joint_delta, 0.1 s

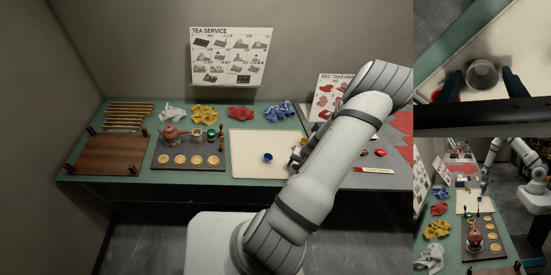R joints 39 47 114 0 20 -4, 430 -298 37, 0 0 -100, 58 82 0, 63. Torso joints 581. Base. Camera 0 152 806, 63 1 -78, 2 -100 0

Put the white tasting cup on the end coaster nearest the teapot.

R500500500500500505477 B500500500
